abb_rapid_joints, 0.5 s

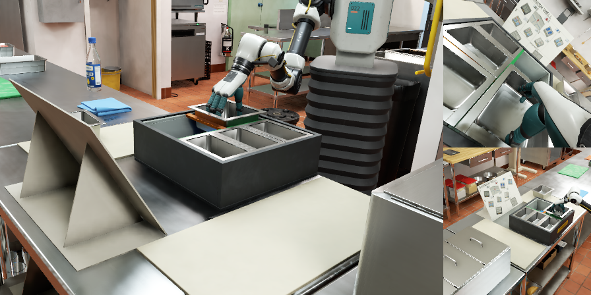R joints 31 5 89 -9 -90 23, 565 -308 1012, -5 2 -100, 89 -45 -6, 86, tips 8 -2 125, 23 112 122, 4 86 125, -13 111 120, -19 34 62. Torso joints 447. Base. Camera 1779 86 1395, -89 -30 -35, -34 94 4
MoveAbsJ [31.2,5.4,89.5,-9.4,-89.8,22.8], vmax, fine, tool0;
g_MoveTo 85.7;
Set_thumb [7.7,-1.8,124.5];
Set_index [22.9,112.1,121.5];
Set_middle [4.3,85.7,125.2];
Set_ring [-12.8,111.1,120.3];
Set_little [-18.6,33.5,62.2];
Set_torso [446.8];
Set_base [0.0,0.0,0.0];

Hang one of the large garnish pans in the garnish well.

MoveAbsJ [30.6,5.3,88.8,-9.7,-88.5,22.8], vmax, fine, tool0;
g_MoveTo 95.6;
Set_thumb [10.0,-28.7,114.6];
Set_index [25.2,127.5,112.3];
Set_middle [4.3,85.6,125.2];
Set_ring [-15.5,125.0,113.7];
Set_little [-18.4,33.3,62.3];
Set_base [-0.2,0.0,0.0];
